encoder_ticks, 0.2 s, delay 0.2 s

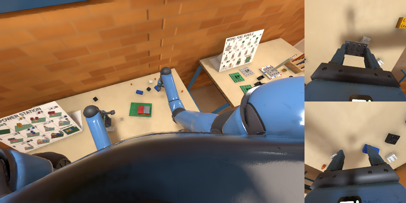R joints 0 19 83 0 -101 32, 548 -211 810, -1 1 -100, 53 85 0, 70. L joints 12 -11 120 -1 -109 74, 354 277 824, 0 1 -100, -100 6 0, 56. Torso joints 678. Base. Camera 91 -14 1582, 42 -9 -90, -22 -98 0
2043,2259,2987,2052,895,2415,70,2188,1924,3413,2042,808,2893,56,678,0,0,2048

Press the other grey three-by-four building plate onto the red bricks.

2056,2271,2958,2051,914,2351,70,1946,1992,3355,2047,798,3077,47,678,0,0,2048
